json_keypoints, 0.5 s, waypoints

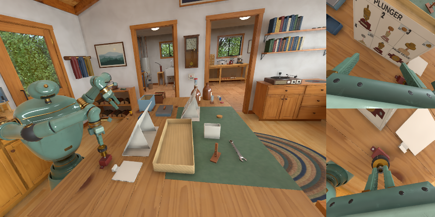R 594 22 159, 0 0 -100, 96 -26 0, 16. L 529 263 318, 35 31 -88, 66 -75 0, 110. Base. Camera 1321 -392 630, -48 80 -36, 87 49 -8
{"right": {"points": [594.1, 22.4, 278.8, 576.8, 26.9, 158.8, 611.3, 17.5, 158.8]}, "left": {"points": [486.5, 225.4, 423.8, 571.6, 214.5, 317.7, 485.4, 311.8, 318.2]}, "base": [0.0, 0.0, 0.000]}

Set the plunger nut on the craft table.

{"right": {"points": [593.2, 22.3, 279.1, 586.6, 14.8, 159.1, 600.0, 29.6, 159.1]}, "left": {"points": [485.9, 224.9, 424.1, 571.0, 214.0, 318.0, 484.8, 311.3, 318.5]}}
